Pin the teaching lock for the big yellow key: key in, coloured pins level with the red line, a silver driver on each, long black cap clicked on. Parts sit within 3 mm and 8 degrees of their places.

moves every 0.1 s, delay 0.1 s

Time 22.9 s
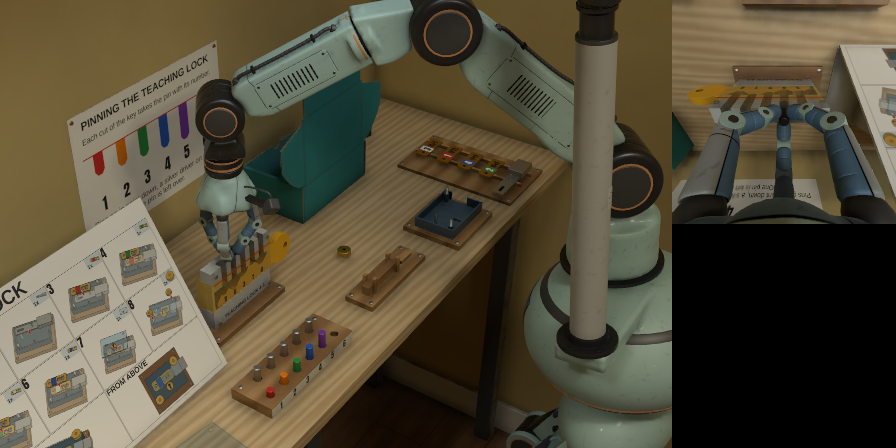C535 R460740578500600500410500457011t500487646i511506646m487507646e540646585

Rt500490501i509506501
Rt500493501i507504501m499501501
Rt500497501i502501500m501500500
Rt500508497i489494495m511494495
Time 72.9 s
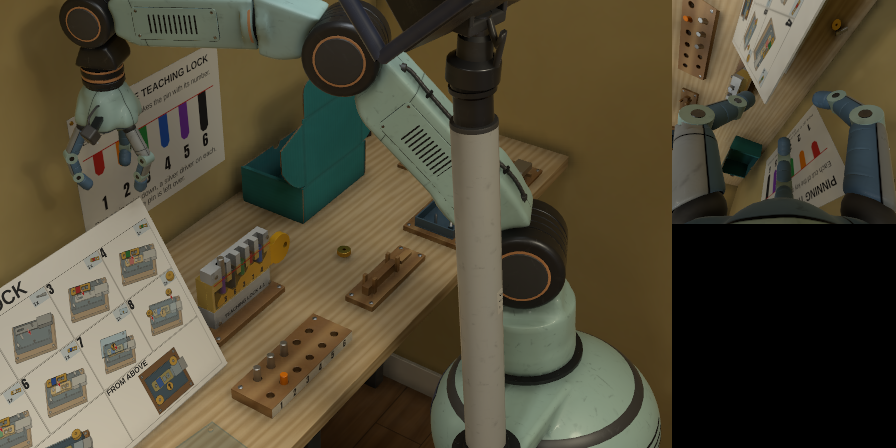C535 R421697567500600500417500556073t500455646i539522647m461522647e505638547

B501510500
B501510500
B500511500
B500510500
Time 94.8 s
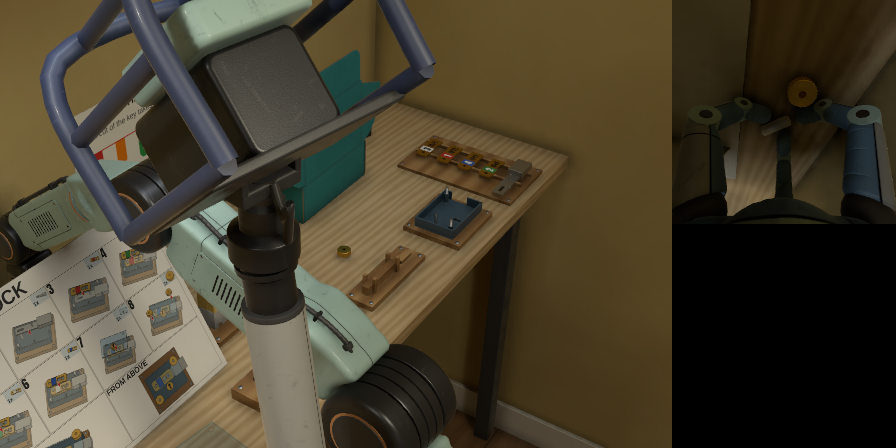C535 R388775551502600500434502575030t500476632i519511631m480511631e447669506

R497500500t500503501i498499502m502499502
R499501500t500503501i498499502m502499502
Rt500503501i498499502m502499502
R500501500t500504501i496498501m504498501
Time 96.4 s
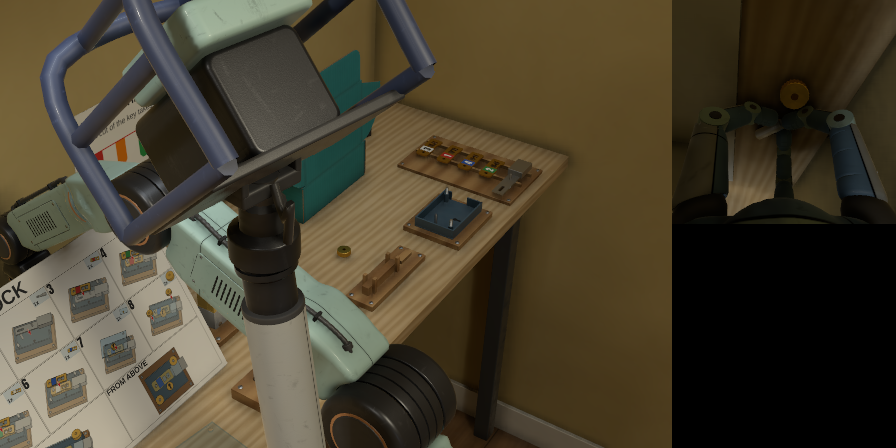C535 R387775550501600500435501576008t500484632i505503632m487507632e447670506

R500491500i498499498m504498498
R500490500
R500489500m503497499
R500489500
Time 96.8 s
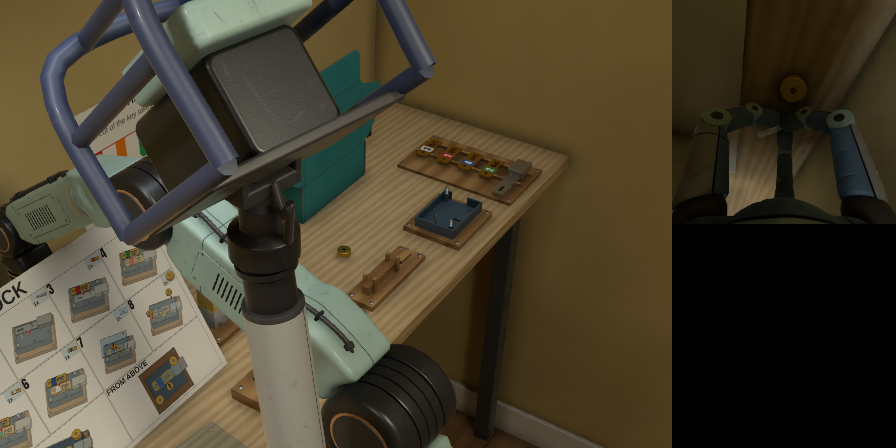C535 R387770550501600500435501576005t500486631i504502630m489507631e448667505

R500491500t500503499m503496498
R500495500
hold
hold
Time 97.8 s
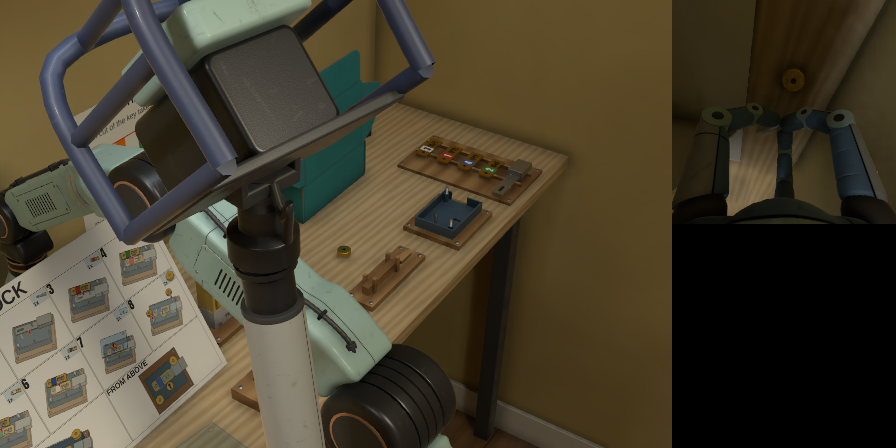C535 R388763551501600500435501576004t500486632i504502630m489507632e451662505

R516473519
R522474527
R526477534i500500501m502495498
R528482538
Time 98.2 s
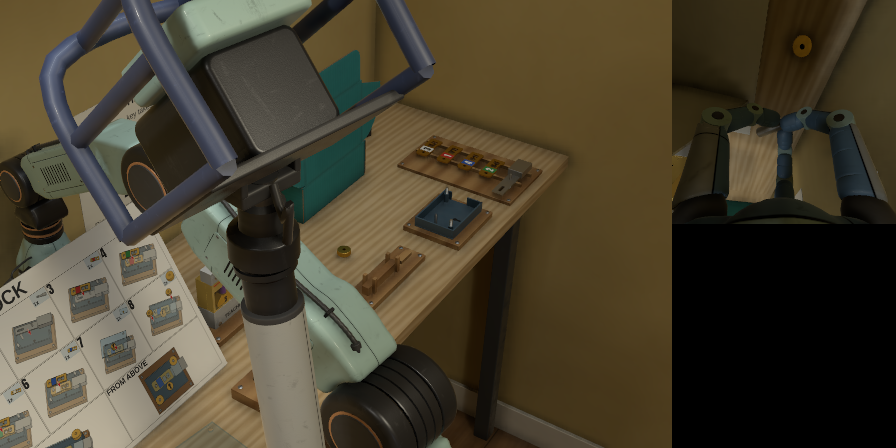C535 R395753559500600500435501576004t500486632i504502630m489507632e455658507

R528484538
R528484538i498499499
R528484538
R529484539
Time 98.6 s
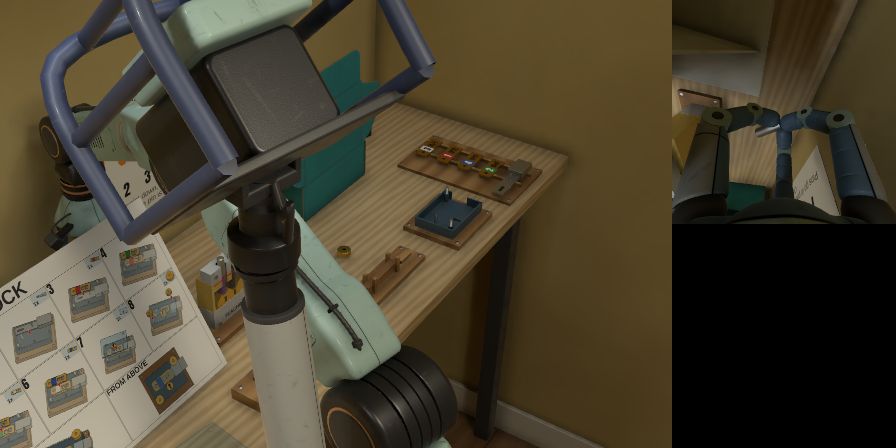C535 R407745575500600499435501576005t500486632i504502631m489507632e462658513

R529484538
R529484537500500501500
R526486530499500507500
R522489522498500514500
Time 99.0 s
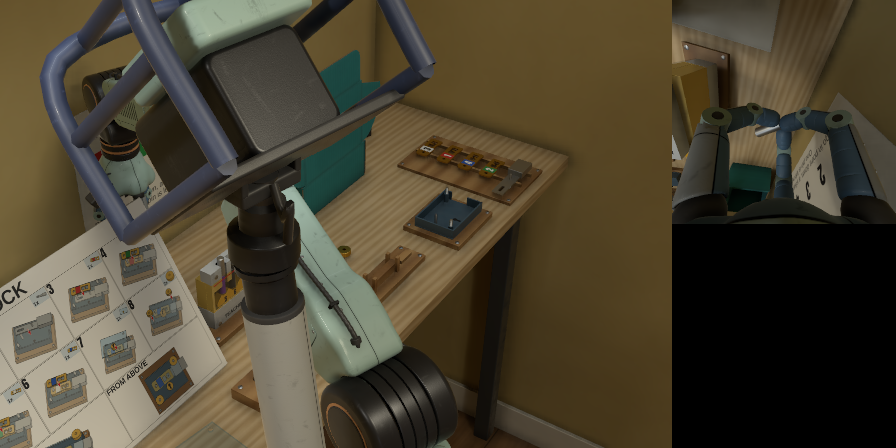C535 R420738592500600499435501576004t500486632i503502630m489506632e468662522

R521490517497500518500
R519493513497500518500
R518493510497500518500i500500499m503496497
R518493508497500518500
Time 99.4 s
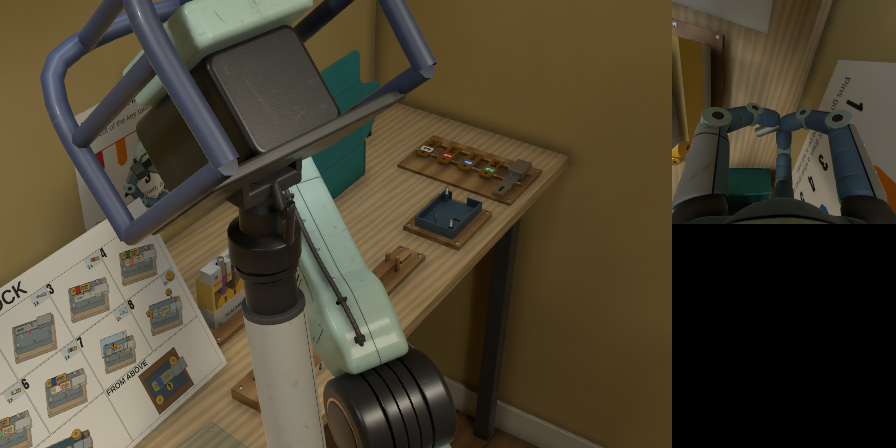C535 R429734599476597495436488576004t500486632i503502630m489506632e479658525

R518494507497500518500
R518495506497500518500
R518495503496500518500i500500501
R518495501496500518500
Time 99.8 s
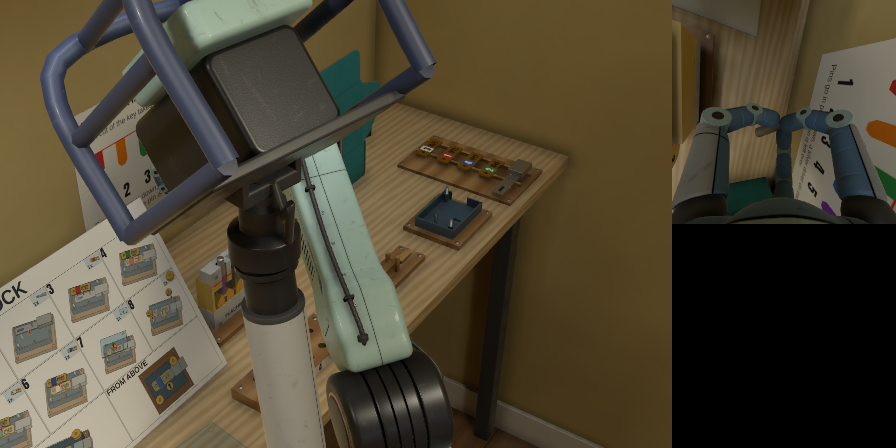C535 R436731602451587491441475577004t500486632i503502630m489506632e490655528

R518496500497500518500
R518497500497500518500i499499499
R518497498496500518500
R517497496496500518500
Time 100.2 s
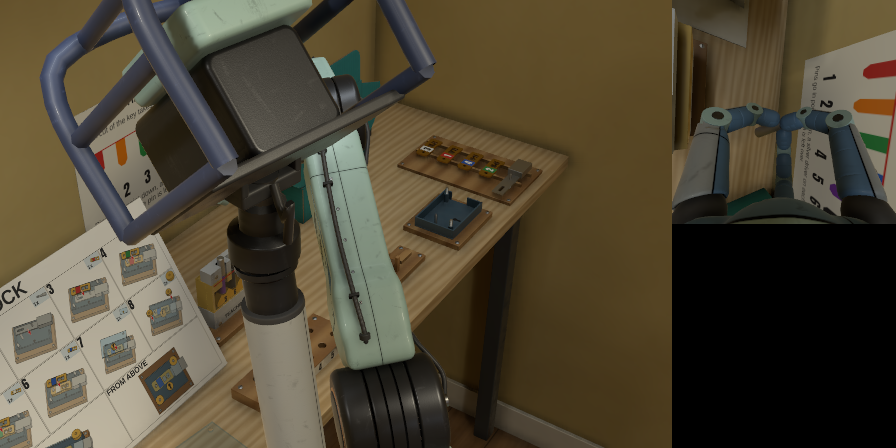C535 R443729602429569487450463578005t500486632i504502631m489506632e498655530

R517497495497500519500
R517497495497499519500i500501500
R518497494496499518500
R518497494496500518500
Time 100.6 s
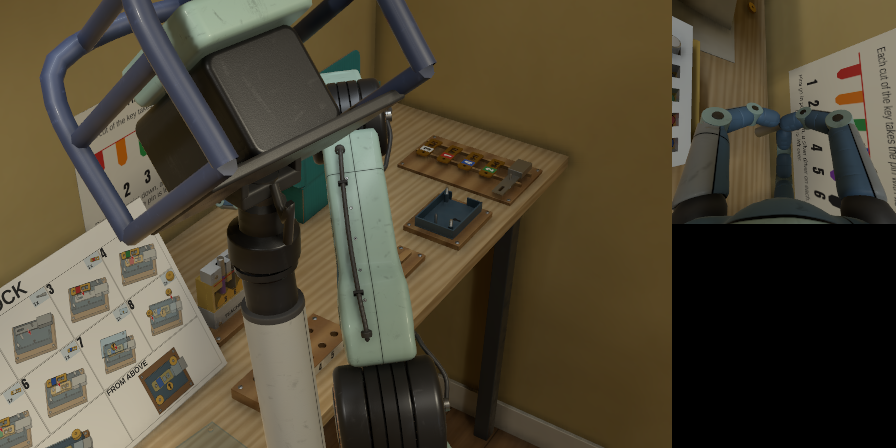C535 R450726600413546484461455580004t500486632i503502630m489506632e506658534

R519498493497500518500
R520498493497500518500i499499499
R522498492497500517500
R524500491497499515500
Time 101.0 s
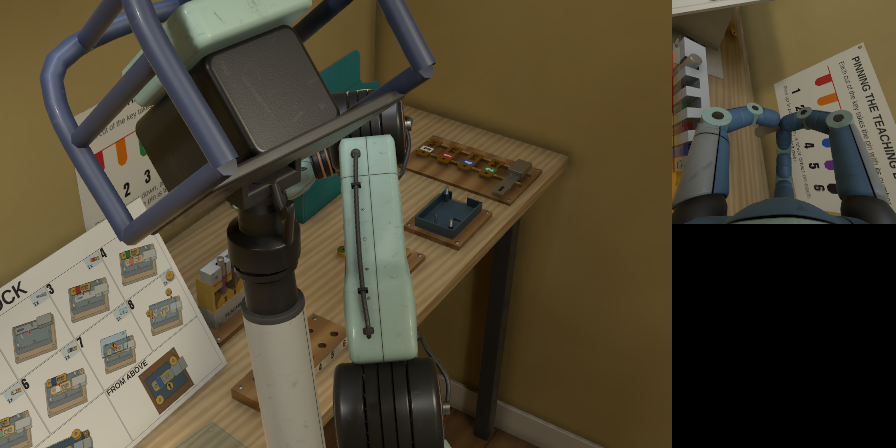C535 R458724597404520483474450583005t500486632i504502630m489506632e513663537

R522508490498499510500
R517517491
R510518495
R504517498i500500501
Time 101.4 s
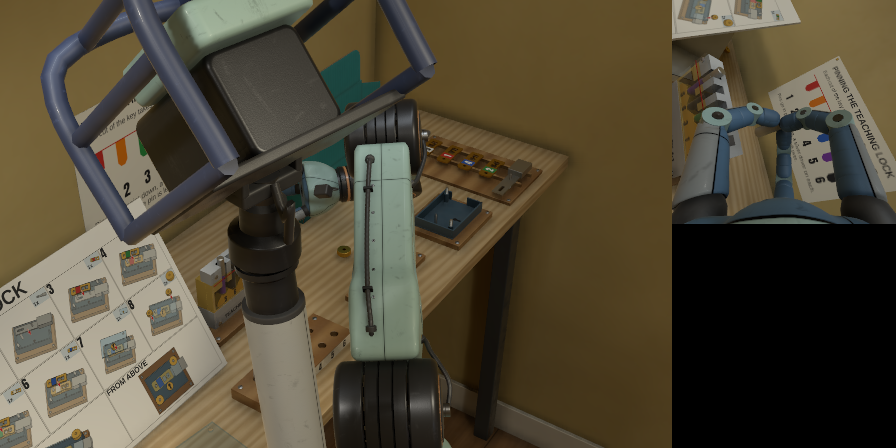C535 R467727593402505482482449584004t500486632i503502630m489506632e518668540

R500513500
R499510500
R500505500
R500502500
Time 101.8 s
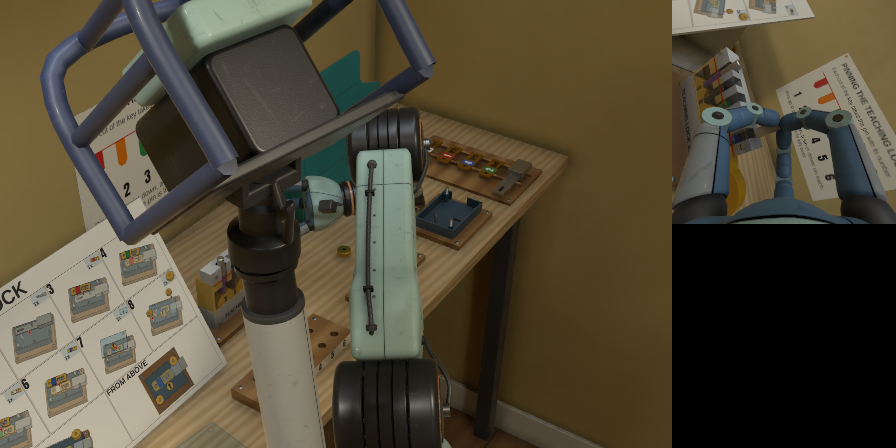C535 R468733593402505481481449584005t500486632i504502631m489506632e519672541

hold
R500500500i499500499
hold
hold
R501500498
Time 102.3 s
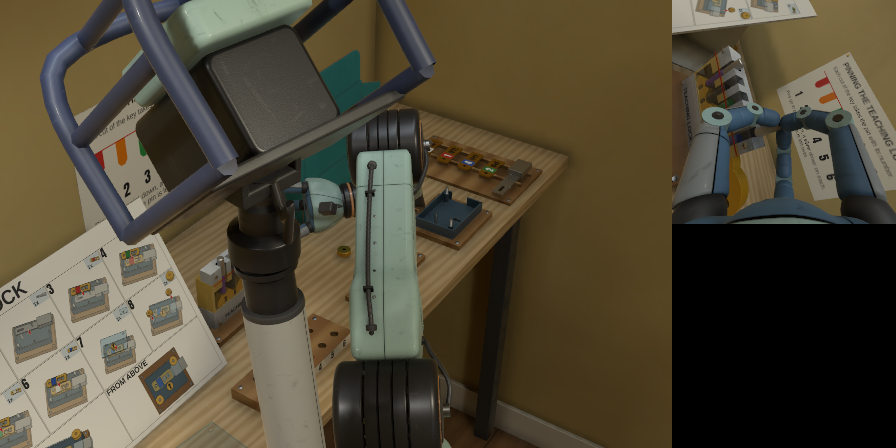C535 R468733593402505481481449584004t500486632i503502631m489506632e519672542

R501500497
hold
R500499499
hold
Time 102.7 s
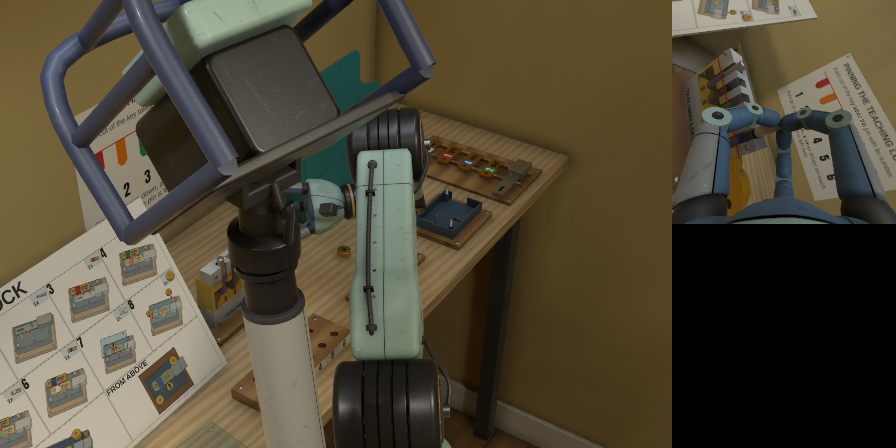C535 R468733592402505481481449584004t500486632i503502631m489506632e519671541

R500500500
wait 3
R500501500
R500502500
R500503500
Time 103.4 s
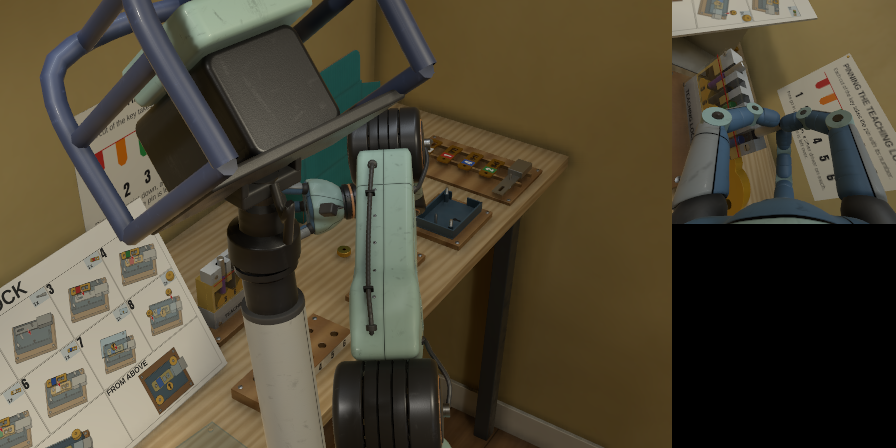C535 R468734592402505481481449584004t500486632i503502631m489506632e519671541

R500504500
R500505500
R500505500
R500505500
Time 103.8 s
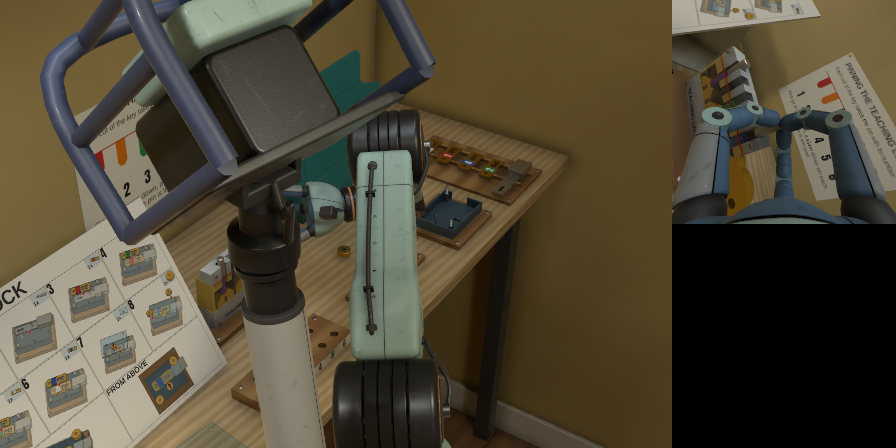C535 R468735592402505481481449584004t500486632i503502631m489506632e519672542

R500504500
R500502500
Rt500502499m503497497
Rt500501500m501499499
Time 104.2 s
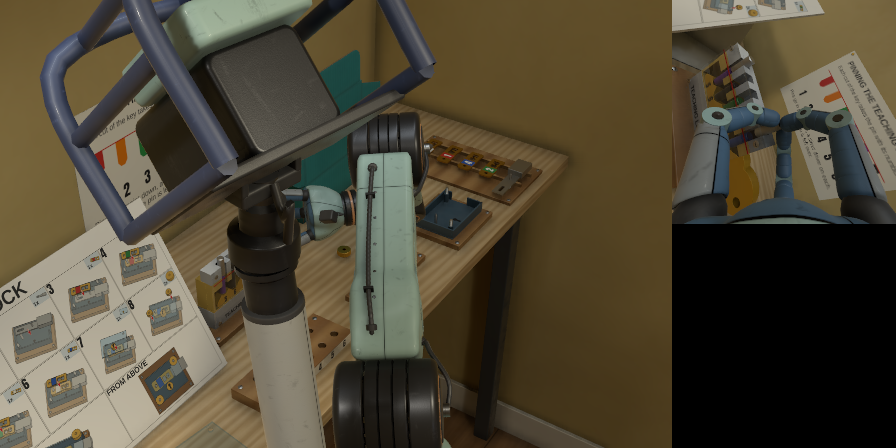C535 R468737592402505481481449584004t500486632i503502631m489506632e519674542

Rt500499500i501501500m499501500
Rt500497500i503502500m497502500
Rt500494500i505503500m495502500
Rt500494500i511506501m495503500
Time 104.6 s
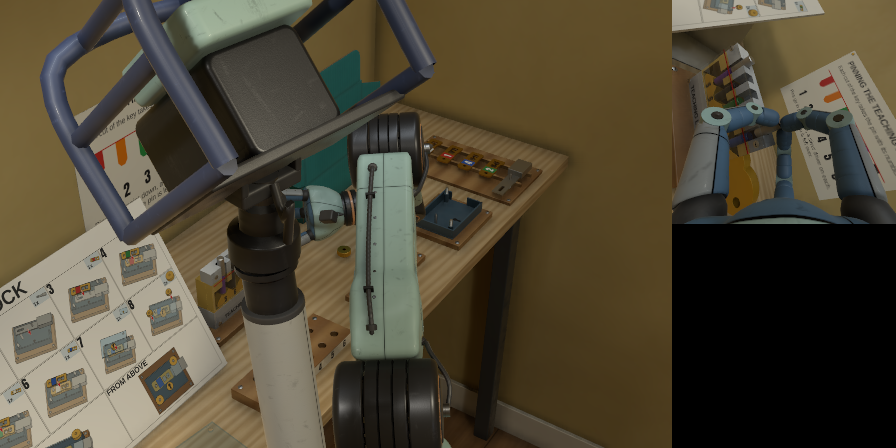C535 R468737592402505481481449584007t500485632i504503630m488507632e519674542

Rt500498500i510506501m497501500
Ri508504502
hold
Ri502501501
